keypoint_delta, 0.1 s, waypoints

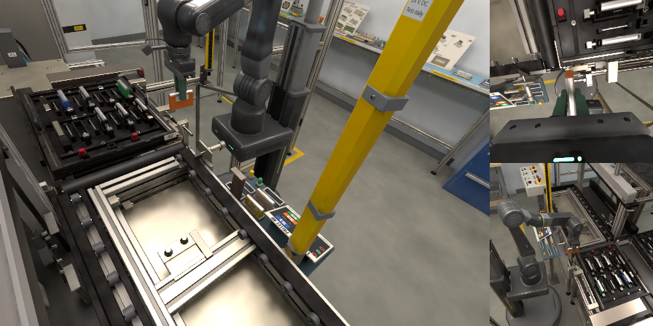R -152 386 717, 1 100 -1, -60 1 80, 14. Base. Camera 686, 9 67 74, 99 -13 0

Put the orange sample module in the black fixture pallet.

R397502540497500526498499477 B500500500
